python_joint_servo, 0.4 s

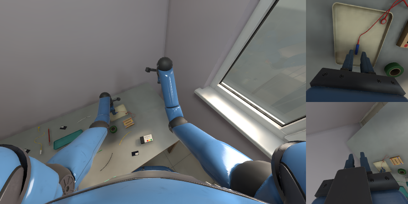R joints -17 41 97 -7 -109 103, 675 -58 1172, 50 3 -87, -87 1 -50, 22. L joints 15 38 44 0 -82 102, 622 363 834, 0 0 -100, -89 -45 0, 24. Torso joints 739. Base. Camera 106 -1 1657, 61 -1 -79, -1 -100 0
right.servo_j([-0.302, 0.720, 1.689, -0.126, -1.897, 1.806])
right.gripper.move(0.022)
left.servo_j([0.265, 0.660, 0.769, -0.001, -1.429, 1.772])
left.gripper.move(0.024)
torso.move(0.739)
base.move(0.000, 0.000, 0.000)

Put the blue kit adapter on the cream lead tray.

right.servo_j([-0.302, 0.721, 1.688, -0.126, -1.897, 1.806])
left.servo_j([0.266, 0.559, 1.181, -0.001, -1.740, 1.771])
